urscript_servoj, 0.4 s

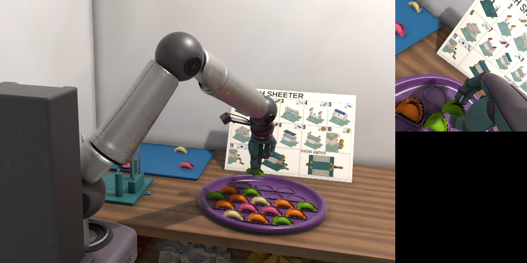R joints 62 37 28 85 14 35 -54, 541 -329 79, 0 0 -100, 100 1 0, 26, tips 16 25 125, 24 67 125, 6 65 125, -10 41 61, -21 40 55. Torso joints 570. Base. Camera -701 -413 547, 94 20 -28, 22 -98 3
servoj([1.0905, 0.6451, 0.4955, 1.4765, 0.2474, 0.6091, -0.9344])
rq_move(186)
set_thumb([0.016, 0.025, 0.125])
set_index([0.024, 0.067, 0.125])
set_middle([0.006, 0.065, 0.125])
set_ring([-0.010, 0.041, 0.061])
set_little([-0.021, 0.040, 0.055])
set_torso([0.570])
set_base([0.000, 0.000, 0.0000])

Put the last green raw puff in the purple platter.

servoj([1.1805, 0.7687, 0.5007, 1.3792, 0.2448, 0.6431, -1.0552])
rq_move(224)
set_thumb([0.015, 0.029, 0.124])
set_index([0.024, 0.064, 0.125])
